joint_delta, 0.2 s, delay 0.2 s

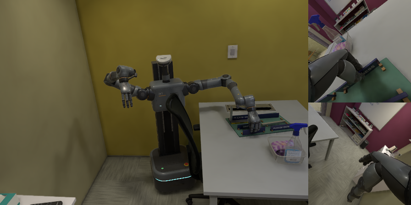R joints 22 122 14 113 115 -76 34, 481 -330 1111, 0 0 -100, 100 0 0, 96, tips 17 -13 122, 29 106 123, 6 107 125, -18 107 121. L joints 8 98 -16 100 89 -44 12, 561 522 792, 0 0 -100, -100 2 0, 3, tips 17 -34 124, 24 -54 126, 6 -54 125, -13 -54 121. Torso joints 456. Base. Camera 1985 -307 1722, -92 9 -39, 13 99 -9

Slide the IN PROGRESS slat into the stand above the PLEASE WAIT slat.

R502498499501499499500500 L499511509501514494497497t506456478i498524489m500509495r501510497 B500500500
